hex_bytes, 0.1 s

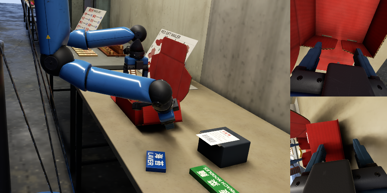R 115 434 1059, 22 64 74, 26 69 -67, 66. L -12 413 1369, 1 100 1, -93 2 -37, 77. Base. Camera 503, 3 32 95, 100 -8 0

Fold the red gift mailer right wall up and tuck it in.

7D879D85081081480E739800800800800800800293800800800
